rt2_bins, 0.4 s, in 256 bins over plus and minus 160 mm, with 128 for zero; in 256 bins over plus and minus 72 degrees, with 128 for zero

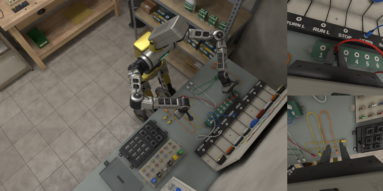R 471 -210 1027, 0 0 -100, 0 -100 0, 28. L 633 240 897, 70 -1 -71, -1 -100 0, 12. Base. Camera 726 -736 2469, -34 29 -89, 71 70 -5

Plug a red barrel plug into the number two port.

0 128 128 128 128 128 128 191 127 128 128 128 128 128 205 128 128 128
